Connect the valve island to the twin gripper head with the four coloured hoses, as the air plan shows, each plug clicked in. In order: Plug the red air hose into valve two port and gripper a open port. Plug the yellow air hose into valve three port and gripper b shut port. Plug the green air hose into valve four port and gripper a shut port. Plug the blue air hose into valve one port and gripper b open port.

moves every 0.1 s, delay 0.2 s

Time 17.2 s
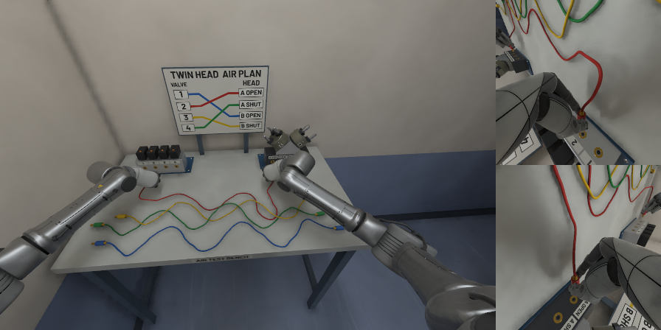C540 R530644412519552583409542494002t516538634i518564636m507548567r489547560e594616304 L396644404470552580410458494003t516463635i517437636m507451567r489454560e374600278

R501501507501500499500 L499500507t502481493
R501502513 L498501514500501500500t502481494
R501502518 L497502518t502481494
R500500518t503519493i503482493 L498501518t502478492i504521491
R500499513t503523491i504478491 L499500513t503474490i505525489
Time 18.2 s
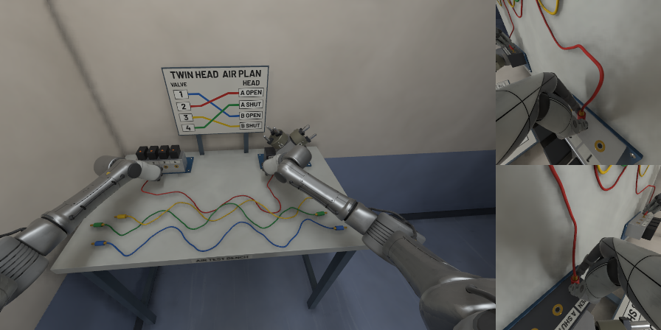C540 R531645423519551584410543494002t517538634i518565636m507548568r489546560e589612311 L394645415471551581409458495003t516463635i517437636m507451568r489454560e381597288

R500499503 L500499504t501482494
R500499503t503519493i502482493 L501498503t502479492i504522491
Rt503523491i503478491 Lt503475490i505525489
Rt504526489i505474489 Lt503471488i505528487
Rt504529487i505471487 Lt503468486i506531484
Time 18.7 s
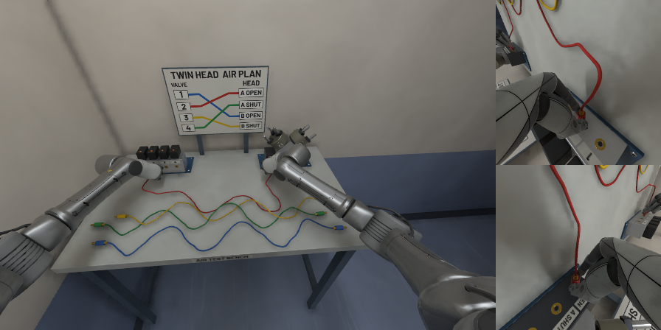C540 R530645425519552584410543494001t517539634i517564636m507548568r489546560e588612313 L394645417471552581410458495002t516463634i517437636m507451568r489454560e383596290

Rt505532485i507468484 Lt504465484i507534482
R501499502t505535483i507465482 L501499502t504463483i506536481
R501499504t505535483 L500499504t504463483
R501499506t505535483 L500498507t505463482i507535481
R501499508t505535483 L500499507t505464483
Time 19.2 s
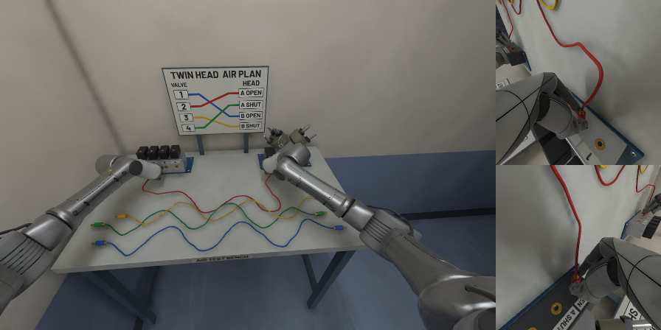C540 R530645425519552584410543494001t517540634i517564636m507548568r489546560e588611313 L394645418471551581409458495002t516462635i518437636m507451568r489454560e383596291

R500499508t505535483 L500498507t505464483
R500499509t505535483 L499498509t504464483
R500499511t504535483 L499499510t504464483
R501499512t504535483 L499499511t504464482
R501499512t504534483 L499499511t504464482
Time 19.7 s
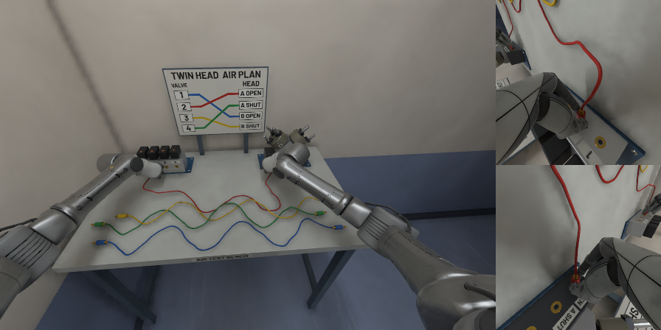C539 R530645428519552583410543494000t517540634i518565636m507548568r489546560e586610316 L393645421471552581409458495002t516462634i517437636m507451568r489454560e386595295

R501499512t504534483 Lt505464482
R500499509t504534483 Lt504464483
R499498503t504535483 L501499504t504464483
R499499499t504535483 L502499499t504464483
R499499495t504535483 L502498496t505463482
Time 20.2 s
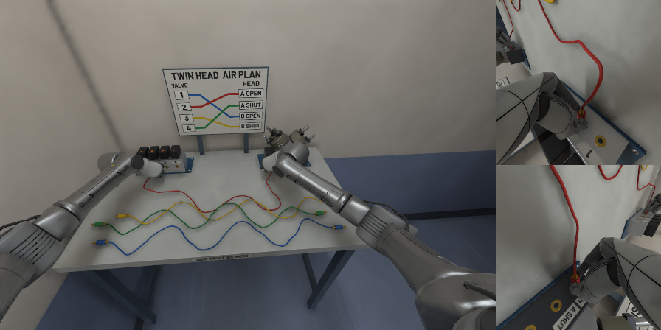C539 R530645428519552583410543494001t517539634i518564636m507548568r489546560e586610316 L394645420471552581410458495002t516462634i517437635m507451568r489454560e386594295

R500498493t504535483 L502498494t505463482
Rt504535483 Lt505463482
Rt505535483 Lt505463482
Rt505535483 Lt505463482
Rt505535483 Lt505463482
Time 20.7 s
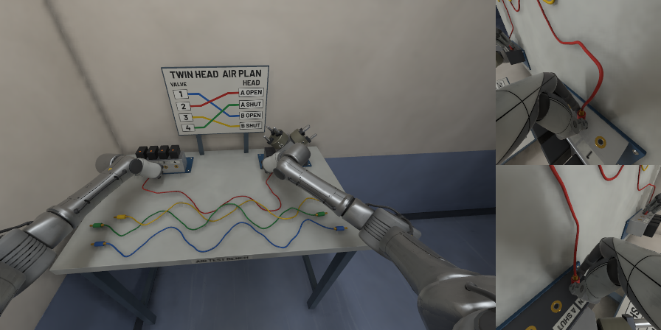C540 R531645426519551584410543494001t517539634i517564636m507548568r489546560e588611312 L394645418471551581410458495002t516462634i517437635m507451568r489454560e384595290

R501498497t505535483 L501497497t505463482 B500500500
Rt505535483 Lt505463482
R500498497t504535483 Lt504463482
Rt504535483 Lt504463482
R501498498t504535483 L501498498t504463482
Rt504535483 Lt504463482
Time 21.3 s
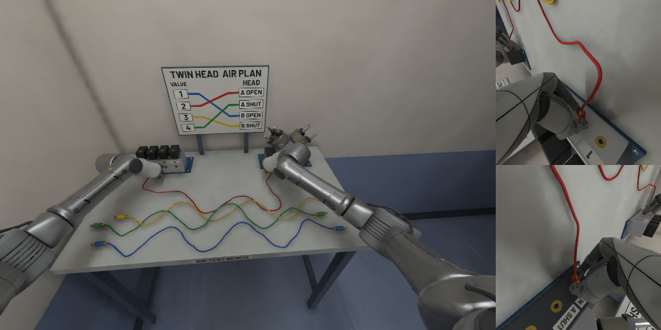C540 R531645426519551584410543494001t517539634i517564636m507548568r489546560e588611312 L394645418471551581410458495002t516462634i517437636m507451568r489454560e384595290

Rt504535483 Lt504463482
Rt504535483 Lt504463482
Rt504535483 Lt504463482
Rt504535483 Lt504463482
Rt504535483 Lt504463482
Rt504535483 Lt504463482
R500499499t504532485i506468484 Lt504466485i506532484
Rt501515495i502485495 Lt502484495i503515495
Rt500499500i500501500 Lt500501500i499500500
Li499500500
Li499500500
Rt500500499i500500499 Lt500500499i500500499
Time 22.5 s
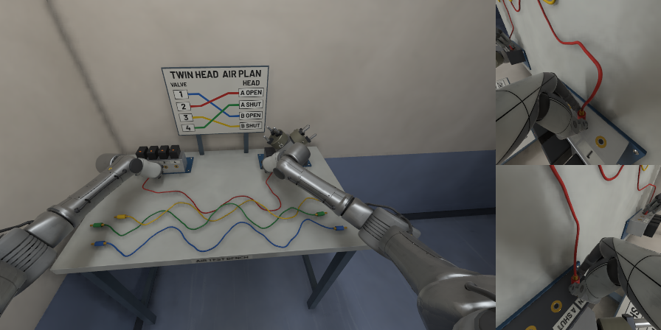C540 R531645426519551584410543494004t516538634i517566636m507549568r489546560e587611313 L394645418471551581409458495005t516464635i517436636m507451568r489454560e384595291

Rt500499500i500501500 Lt500501499i500499499
Rt499494500i499505500m500500502r500499502 Lt499505499i499495499m500501502r500501502
Rt499493500i499506500r500499505 Lt499505500i499493500m500502507r500501505
Rt499496500i499503500m500499507r500499506 Lt500503500i500496500m500501504r501503507
R501498498i500499500m500499504r500499506 Li500499500m500502505r501502507
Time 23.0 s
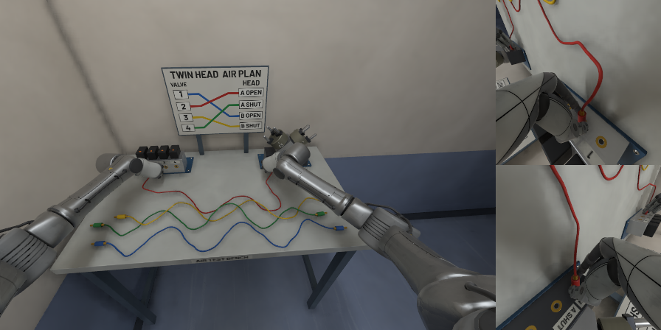C540 R530645426519551584410543494012t516532634i516571636m507548569r489545563e587610313 L394645418471551581410458495011t515469634i516431635m507452571r489455563e384595291

R502495493m500499507r500499505 L501495494t500499500i500501500m500502505r500501505
R504490486m500500506r500499504 L502490487r500500503
R510484478501504501500m499500506 L500485478501495501500r500500502
R517481472502509503500m499500502 L499482472503489501500m499499502
R525483469503516504500m500500501 L500484469505481501500
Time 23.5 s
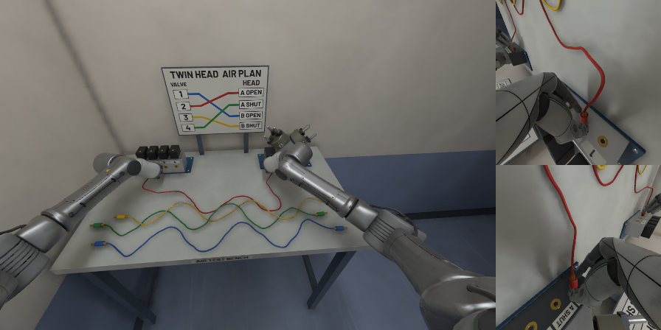C540 R534640419522551583409542498012t515531634i517571636m507547580r489544571e592612309 L394640411466551579410457489011t515469634i516429635m507455578r489457571e379596285

R530487468505523505500 L500488470507475501500e509538475
R532491470506527507500 L499492472507471501500m500499502e523544480
R532493472506528507500 L497493474507469501500
R532496473506529506500e481531471 L497494475507468501500
R532497474506530506500e477529473 L497496476506468500500
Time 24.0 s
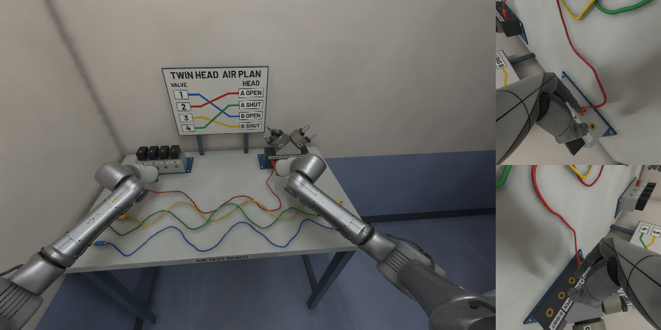C540 R549634405547548574412531536011t515531634i517570636m507547580r489544571e595625293 L391635397435544562424459449011t515469634i516429635m507453580r489457571e383615273

R532499475506530507500 L496498475506469498500
R532501476506530506500 L495499474507469497500
R532502477506529506500 L494500473507470495500
R532503478506529506500 L493501471508471493500
R532506478506530506500 L492504469511473491500
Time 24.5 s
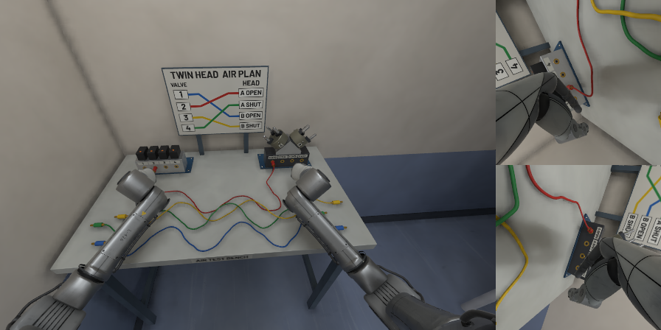C540 R569634389575551542445512583011t515531634i517570636m507547580r489544571e584637280 L386634381413545519466474410011t515469634i516430635m507453580r489457571e399627271

R533508478505529506500 L491508467513475491500
R531512479505526505500 L490512469513478492500
R528515481504521504500 L492517472512483494500
R520517487502514502500 L495519480508490497500
R511516493 L497517489504496499500
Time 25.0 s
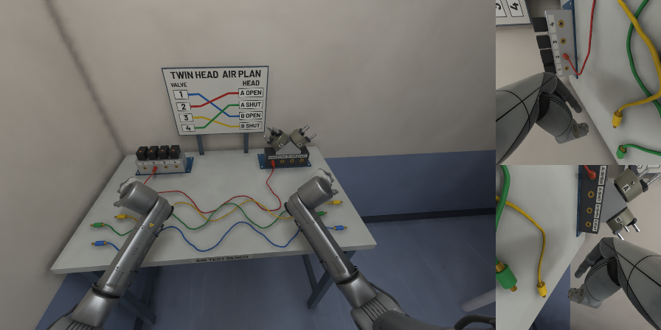C540 R586641377581558511486500599011t515531634i517570636m507547580r489544571e575643273 L382641364418557498501498400011t515469634i516430635m507453580r489457571e408636261

R505512496500502500500 L498512495
hold
hold
hold
hold
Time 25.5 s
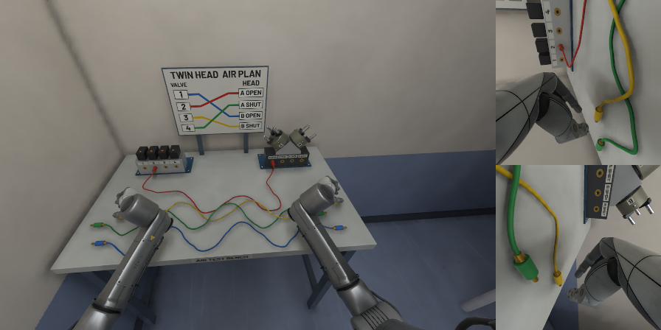C540 R588645376581558508490500599011t515531634i517570636m507547580r489544571e575644270 L381645362418558497503500400011t515469634i516430635m507453580r489457571e409638257

hold
R499499500
hold
R499499499
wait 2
R500504499501499500500 L500504499500499500500
R500509498 L500509499
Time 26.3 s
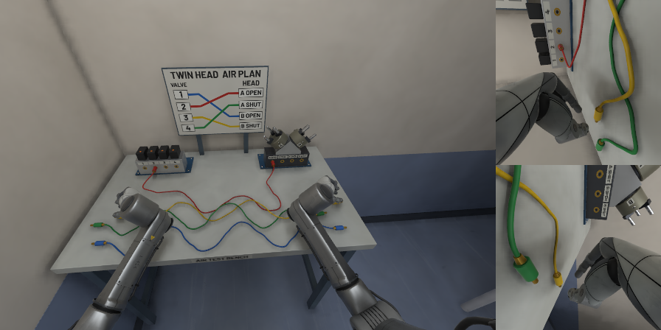C540 R588645376581558509490500599011t515531634i517570636m507547580r489544571e575644271 L381645362418558497503500400011t515469634i516430635m507453580r489457571e409638258

R501515498500498500500 L500515499
R501519498500497500500 L500519499
R501517499 L500517499
R500511499 L500512499
R499505499
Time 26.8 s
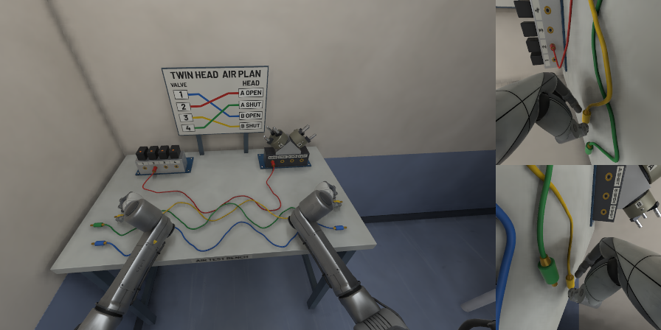C540 R588653376581557511487500599011t515531634i517570636m507547580r489544571e576645266 L381653362418558496504500400011t515469634i516430635m507453580r489457571e410640256

L500502498
R500501499
Lt500500501
Rt500501500i500497500 Li500502500
Rt501504500i501494500 Lt501497500i501505500
Lt501495500
Rt501505500i501492499 Li501506500
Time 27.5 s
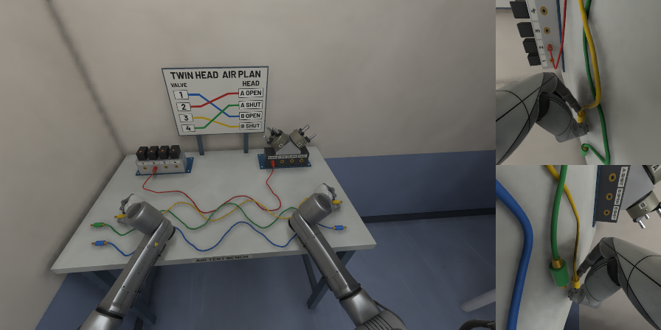C540 R588654376581557512486499599010t515532634i516569636m507547580r489544571e575645266 L381654363418557497504500400010t515468634i516431636m507453580r489457571e410640256

Rt501505500i501492499 Lt501494500i501507500
Rt501505500i501493500 Lt501493500i501507500
Rt501506500 Lt501493499i501509499
Rt501509498i502491497 Lt501492499
Rt502522491i504478490m500500497r500500498 Lt502483494i503517494m500500498r500500499
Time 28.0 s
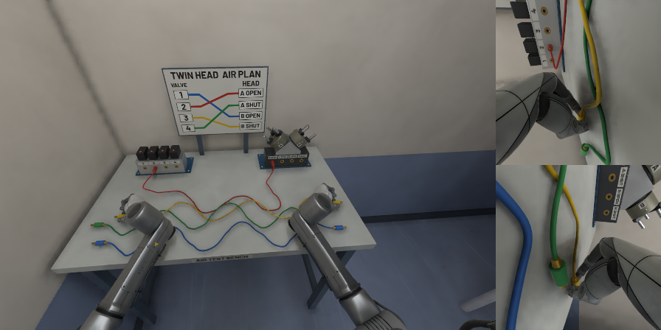C539 R588654376581557512486499599004t516535635i517564637m507547580r489544571e575645267 L381654363418557497504500400005t516465636i517435637m507453580r489457571e410640256

Rt504534484i507467482r500500497 Lt504470488i506529487m500500496r500500497
R500501500t504537482i507466481m500500496r500500497 L499502499t505460481i508538479r500500497
R499495501t504536483i507465481m500500497r500500497 L500496500t505462481m500500497r500500497
R497488502498498501500t504536483m500500497r500500497 L502490502499501500500t505461481m500500497r500500497
R495482506495492501500t504533485i506468483m500500497r500501497 L506484507496507501500t504465484i507535482m500500497r500500497e491494507
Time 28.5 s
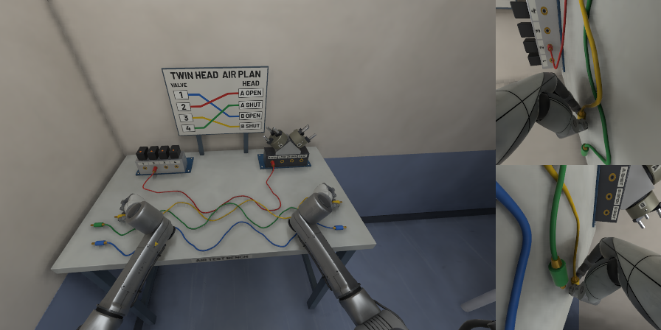C540 R588654376581557511486500599001t516537634i517562635m507547576r489544567e575645267 L381654363418558497504500400001t516463635i517438636m507453576r489457568e410640256

R493481509492486502500t502525490i504475489m500500497r500501497e515491514 L510482510493514502500t503473489i505528487m500500497r500500497
R492484511489480502500t502519494i503481493m500500497r500501497 L511484512490520503500t502479493i504522492m500500497r500499497
R491487513486476502500t502523492i503477491m500500497r500501497 L512487514488524504500t503475490i504525489m500500497r500499497
R490489514484474501500t503526490i504473488m500500497r500501497 L512489515488526505500t503472489i503529487m500500497r500499497
R490490515484473499500t503530487i503470485m500501497r500501498 L512492515488527505500t504468487i504533484m500500497r500499498
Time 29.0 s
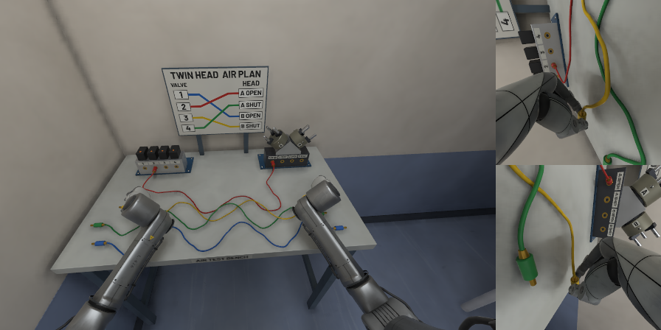C540 R583646382574562524458515590002t516537634i519562636m507547571r489545562e584640274 L386646369416553512476485404001t516463635i519437637m507453571r489456563e402635259

R490491516486473498500t504533485i504467483r500501499 L511493515488527506500t504465484i505535481m500499497
R489492516487473497500t505536483i507465481m500501499 L511493516490527506500t505462482i506538479r500498499
R489493517489472495500t505536483 L512495517491528506500t505462481i507538479
R489495518493472494500t505536483 L512495518492528505500t505462482
R488496519498471494500t505536483 L513495520493529504500t505462482
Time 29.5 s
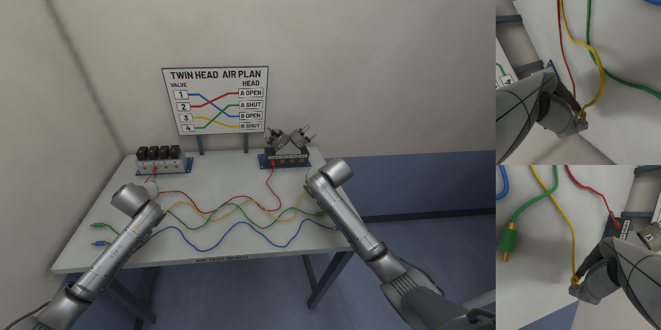C540 R576642393561566545421541547002t516537634i517562636m507549568r489547560e597628287 L394643381425548546434459437002t516462635i518438636m507452568r489453560e389626263

R488497520502470495500t505536483 L513496522495530503500t505462482
R489499521506471497500t505536483e513486507 L514497525497529500500t505462482
R489500522508473500500t505536483e511489505 L514498528498528497500t505462482
R490502522509476502500t505536483e509490505 L513500528499524496500t505462482
R493503520508481503500t505536483 L510501527499519495500t505462482
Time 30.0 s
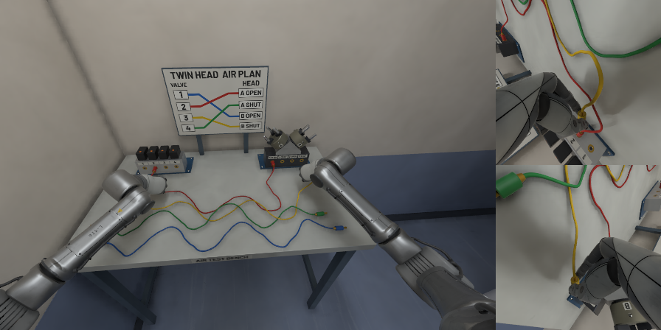C540 R569641407534557575411545505002t516537634i517562636m507549568r489547560e606619292 L404642396457550575413454481002t516463635i518438636m507452568r489453560e378610272

R495504517506488503500t505536483 L507502521499511496500t506462482
R496504513503494502500t505536483 L504503514500505498500t506462482
R498502506t505536483 L502502506t505465484i506535482
Rt504533485i506467483 L500499501500500499500t505468486i506531484
R500499499501500500500t503525490i505475488m500500499r500501499 Lt504476491i504524490m500499499r500500499
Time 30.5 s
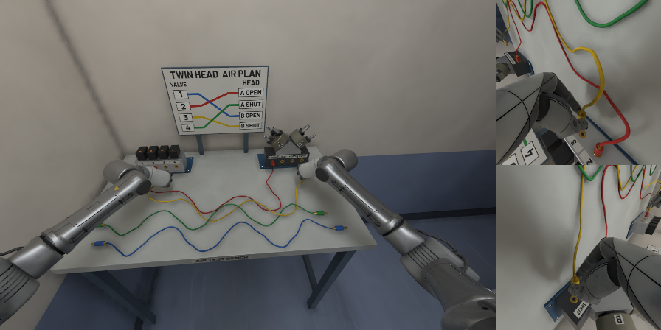C540 R566643414520553583410543494002t516537634i517562636m507549568r489547560e607616294 L407644404470552580410457494002t516463635i518438636m507452568r489453560e378603280

R500499499t502517494i503483493 Lt503480493i503519492
Rt502517494 Lt503480493
R500499500t502517494i503482493 L500500500
R500500505t502517495r500499501 L499501505
R500502511 L498501511500501500500
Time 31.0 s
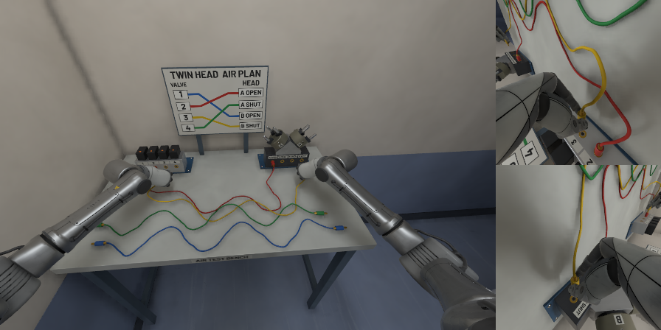C540 R566643414520552583410543495003t516537634i518563636m507549567r489547559e606616294 L407644405470552580410458494003t516462635i517437636m507451567r489453559e378603281

R499502516 L497502516
R499502518499500501500 L497502518
R499500515t503521492i504479491m500500501 L498500514t503479493i504523492m500501501r500500501
R499499509t503525490i504475489 L499498509t504476491i505526489
R499498504t503523491i504477490 L499498504t503477492i504525490
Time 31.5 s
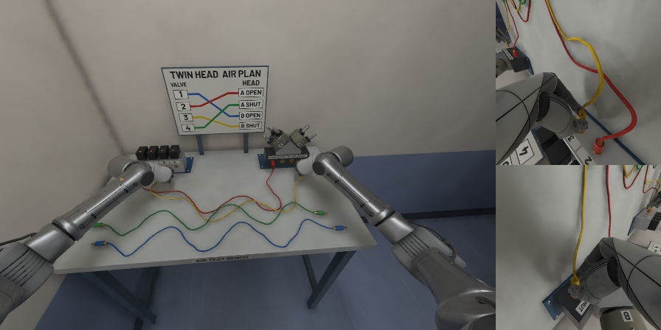C540 R566645423519553583409542494003t516536634i517562636m507549567r489547560e603613301 L406645413471553580410458495003t516462635i517437636m507451567r489453559e383600287

R499497503t502517495i500482493 L500498503t503481493i504521492
R499498503i500482493 L500499503t503481494
R500499504t503517494 L500499503i497521491
R500499504t503518494 L499499503i500521492
R499499503 L499499505t505476491i503524490
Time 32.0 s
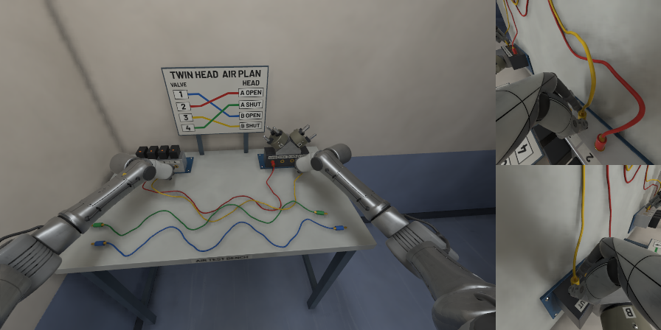C540 R566645426519553583409542494003t516536634i517563636m507549568r489547560e601612304 L406645416471553580410458495003t516463635i517438636m507452568r489453560e385598290

Rt503521492i504479491 L499498505t505472489i505526489
R500499502t504525490i505475489 Lt506469487i506529486
Rt504528489i505472487 Lt506466485i507533484
Rt505531487i506469485 Lt506463483i507536482
Rt505536483i507465481 L499498503t507461481i508537480
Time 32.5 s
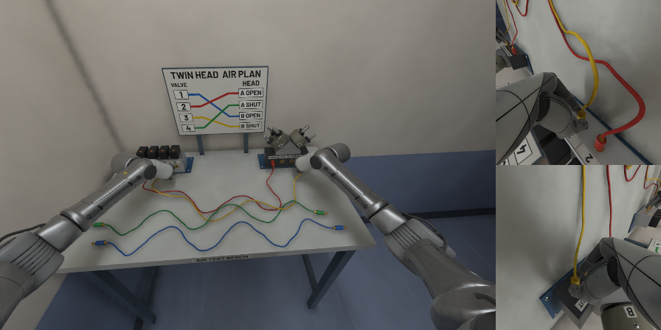C540 R566645427519553583409542494002t516537634i517562636m507549568r489547560e600611305 L406645417471553579410458495002t516463635i517438636m507452568r489453560e386598292

Rt505536483 L499498500t507462481
Rt505535483 L500498497t507462482
Rt505535483 L500497498t507462482
Rt505535484 L499496499t506465484i507534482
Rt505535484 L499497500t505472489i505527488m500499499r500500499
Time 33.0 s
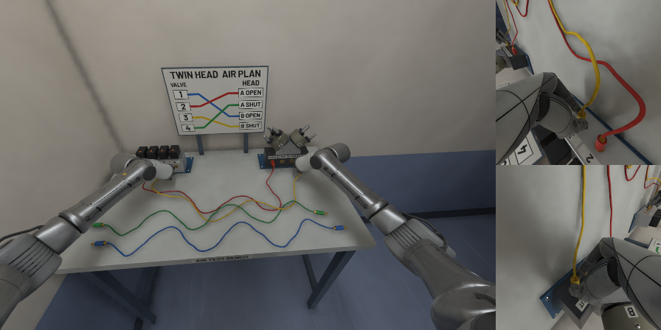C540 R566645427519553583409542494002t516538634i518562636m507549568r489547560e600611305 L406645416470553580410458494002t516463635i517438636m507452568r489453560e385599290

Rt505535484 L500498501t504480494i503519493
Rt505535484 L499499501
Rt505535484 Lt505478492i504521492
Rt505535484 L499500499t505474490i505525490m500501501r500500501
Rt505535484 L498501499t506471488i505529487
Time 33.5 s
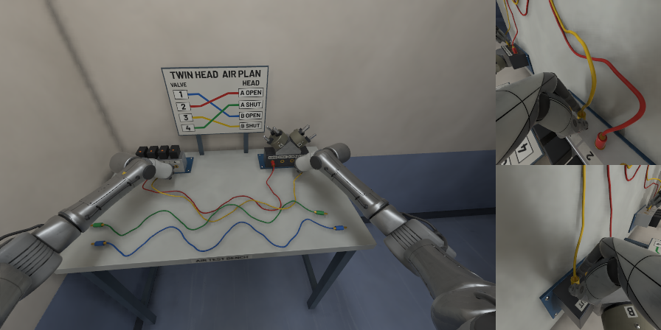C540 R566645427519553583409542494002t516537634i518562636m507549568r489547560e600611305 L406644416470553580410458494003t516463635i518437637m507451567r489453559e385598291

Rt505535484 L499502499t505479492i504522491
Rt505535484 L500501499t505477491i505524490
Rt505535484 L501501499t505479493i503523491
Rt505535484 L502501499t505481493i504520492
Rt506535484 L502500499t505480493
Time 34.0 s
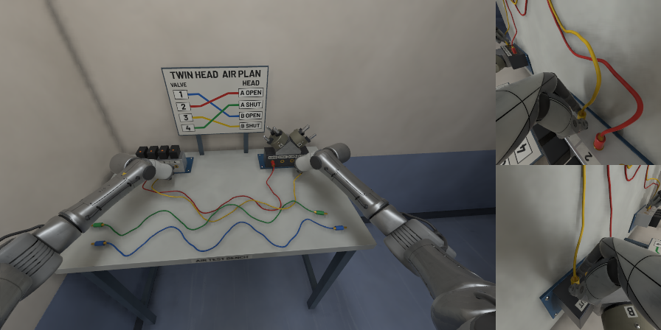C540 R566645427519553583409542494002t516537634i518562636m507549568r489547560e600611305 L406645416471552580410458494002t516463635i517437636m507452568r489453560e385598291

Rt506535484 L503499499t505479493i502522491
Rt506535484 Lt505475491i502525489
Rt506535484 L502498499t506471489i503529487
Rt506535484 L502497499t506468486i503532484
Rt506535484 L501497499t507465484i505535482
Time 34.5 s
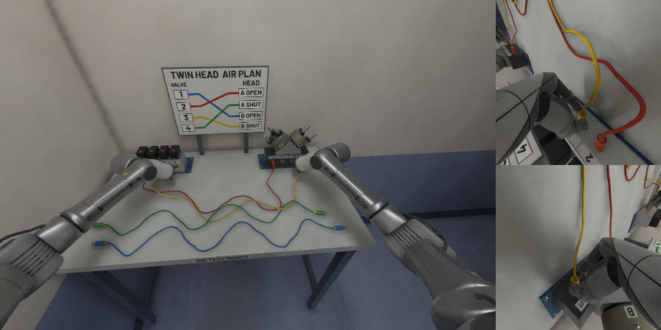C540 R566645427519553583409542494002t516537634i518562636m507549568r489547560e600611305 L406645416470552580410458494002t516463635i519438636m507452568r489453560e386599291

Rt506535484 L499498500t508462482i507537480
Rt506535484 L499499501t507465484i507535482
Rt506535484 L499499501t507470488i506530486
Rt506535484 L499499502t507467486i507533484
Rt506535484 Lt507464483i507536481
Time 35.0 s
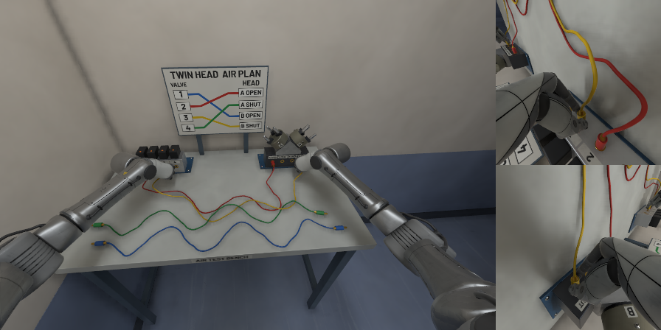C540 R566645427519553583409542494002t516537634i518562636m507549568r489547560e600611305 L406645417470553580410458494002t516462635i517437636m507452568r489453560e386598291

Rt506535484 Lt508462482i508538480
Rt506535484
Rt506535484
Rt506535484
R500499503t506535484 L498499503
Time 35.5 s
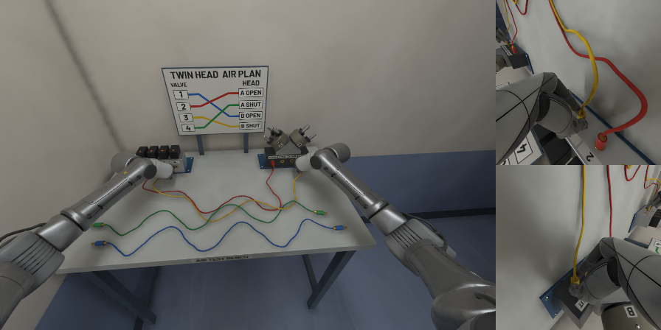C540 R566645427519553583409542494002t516537634i518562636m507549568r489547560e600611305 L406645417470553580410458494001t516462635i517437636m507452568r489453560e386598292

R500499505t506535484 L497499506
R500498507t506535484 L497499507
R500499507t506535484 L497499507
R501499508t506535484 L498499509
R501499509t506535484 L498499510
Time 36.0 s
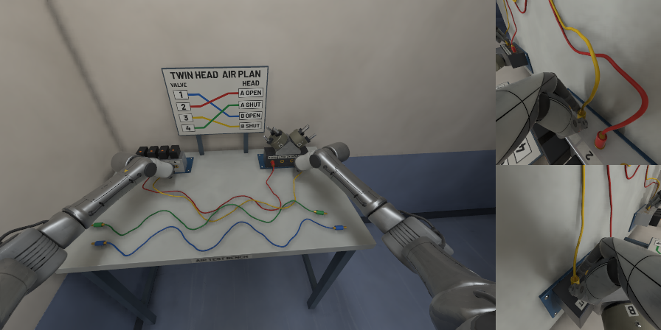C539 R566645429519553583409542494002t516538634i518562636m507549568r489547560e599611307 L405645419471553580410458495001t517461634i517437636m507452568r489453560e387597294

R500499510t506535484 L497499511501500500500t505463482i508539479
R500499511t506535484 L497499512t505463482
R501499511t504535483 L497499509t505463482
Rt504535483 L497499509t505463482
R499499504t504535484 L499499506t505463482
